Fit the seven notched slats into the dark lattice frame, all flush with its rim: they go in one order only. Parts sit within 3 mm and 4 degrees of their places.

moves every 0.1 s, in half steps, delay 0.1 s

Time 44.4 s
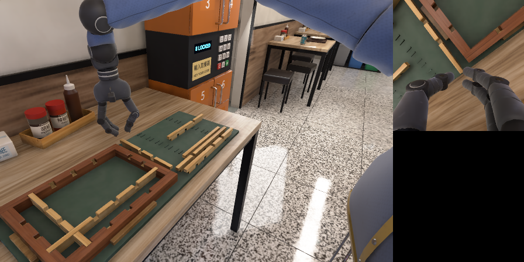C530 R437603425507600501403507477018t500479677i515519678m485520678e532481453

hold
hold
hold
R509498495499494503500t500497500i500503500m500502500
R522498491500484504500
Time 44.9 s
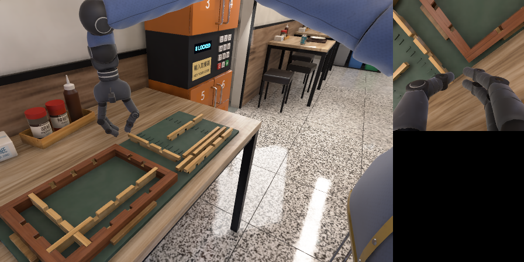C530 R437603425507600501403507476018t500479677i515519678m485520678e532481453

R548496484497464508500t500498500m500502500
R570496478495446512500e565482548
R586496474492436511500
R589498473492434511500
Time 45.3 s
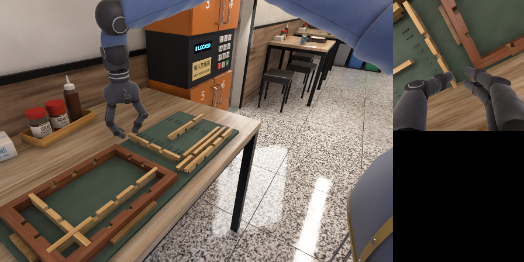C530 R446603423501600501411501454023t500476677i515522678m485522678e541478460

R581498474491444509500
R571498480492456506500e562500538
R554498482495470503500
R537496485496482500500
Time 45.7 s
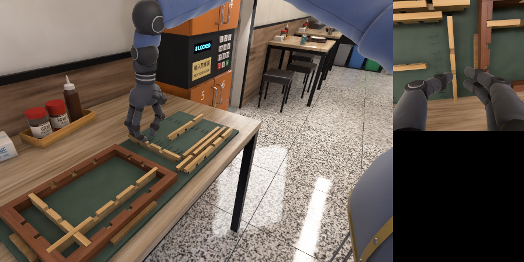C530 R462603418495600495437493423024t500476677i515522678m485522678e557476470

R521498492
R510498497
hold
hold
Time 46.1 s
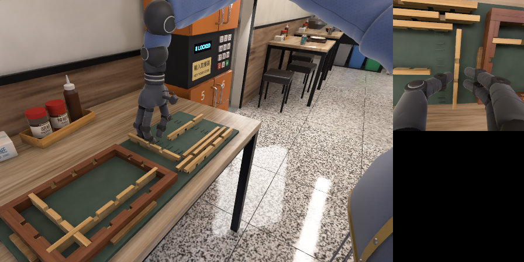C530 R468603417495600493443491418024t500476677i515522678m485522678e561476473

R501496497
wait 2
R499512498
R500526500
R500540500
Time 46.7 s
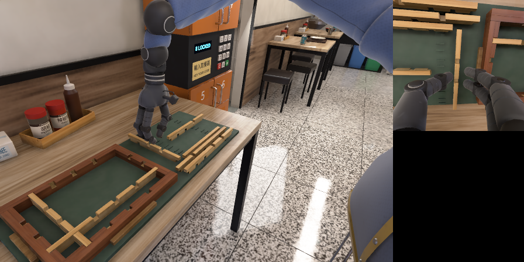C530 R468604417495600493443491418024t500476677i515522678m485522678e561477473

R500542500e488524504
R502530499
R501514497
hold
